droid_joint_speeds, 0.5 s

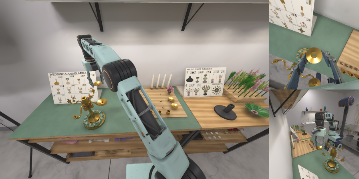R joints -36 48 -1 41 2 87 -2, 565 388 282, 5 6 -100, 61 -80 -2, 62. Torso joints 390. Base. Camera 5 132 676, 76 -3 -64, -4 -100 0

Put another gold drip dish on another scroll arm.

[-0.01, 0.07, 0.01, -0.13, 0.00, 0.07, -0.01, 0.61, 0.000, 0.000, 0.000, 0.000]
